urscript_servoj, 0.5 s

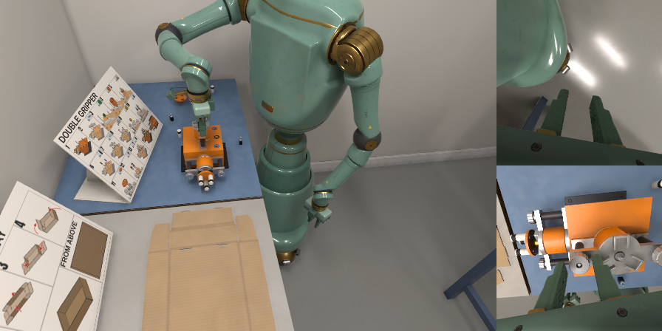R joints 78 20 -83 103 113 -116 -35, 412 -38 977, 0 0 -100, -40 -92 0, 34. L joints -13 19 -35 52 18 -31 36, 73 282 483, 0 0 -100, 2 100 0, 30. Torso joints 375. Base. Camera 833 674 1638, -47 -52 -71, -77 64 3
servoj([1.3698, 0.3432, -1.4531, 1.8060, 1.9750, -2.0220, -0.6189]) # right
rq_move(177) # right
servoj([-0.2249, 0.3325, -0.6027, 0.9031, 0.3144, -0.5360, 0.6354]) # left
rq_move(187) # left
set_torso([0.375])
set_base([0.000, 0.000, 0.0000])

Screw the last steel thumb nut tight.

servoj([1.2373, 0.3176, -1.2986, 1.8056, 1.9863, -2.2238, -1.6406]) # right
servoj([-0.2266, 0.3337, -0.6017, 0.9076, 0.3141, -0.5386, 0.6367]) # left
set_base([0.000, 0.000, -0.0001])
